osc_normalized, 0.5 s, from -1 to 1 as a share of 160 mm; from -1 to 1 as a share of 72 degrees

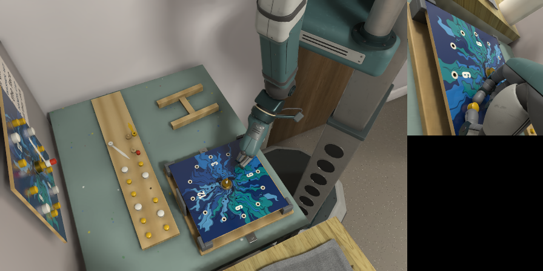R 93 381 38, 19 7 -98, -14 99 4, 4, tips 18 33 106, 18 60 108, 7 44 69. Base. Camera -119 861 840, 35 -48 -80, -81 -59 -1

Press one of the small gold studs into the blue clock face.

[-0.001, -0.002, 0.066, -0.020, 0.107, -0.141, 1.00, 0.000, 0.027, 0.003, 0.000, -0.021, 0.005, -0.006, 0.000, 0.042, 0.000, 0.000, 0.000]
